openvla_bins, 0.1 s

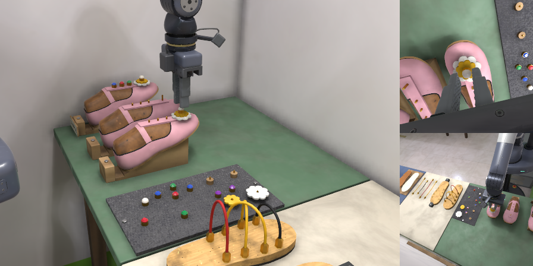R -43 -75 949, -2 90 44, 48 40 -78, 20. Camera 508, 2 -90 -44

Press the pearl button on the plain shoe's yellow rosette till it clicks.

128 128 128 128 128 128 45
